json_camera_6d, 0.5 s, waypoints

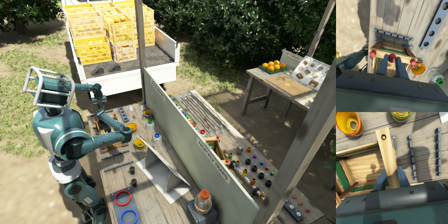R -446 167 1662, 18 73 66, 41 56 -72, 29. L -560 -22 1810, 0 80 61, 91 -25 33, 21. Base. Camera 1297, 0 -79 -61
{"right": {"position": [-0.446, 0.167, 1.662], "rotation": [0.894, -0.403, 0.197, 0.410, 0.558, -0.721], "gripper": 0.029}, "left": {"position": [-0.560, -0.022, 1.810], "rotation": [-0.413, -0.551, 0.725, 0.911, -0.252, 0.327], "gripper": 0.021}, "base": [0.000, 0.000, 0.000]}

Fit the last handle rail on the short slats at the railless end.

{"right": {"position": [-0.446, 0.176, 1.669], "rotation": [0.892, -0.407, 0.194, 0.410, 0.553, -0.726], "gripper": 0.000}, "left": {"position": [-0.560, -0.022, 1.811], "rotation": [-0.406, -0.554, 0.727, 0.914, -0.251, 0.319], "gripper": 0.000}, "base": [0.000, 0.000, 0.000]}
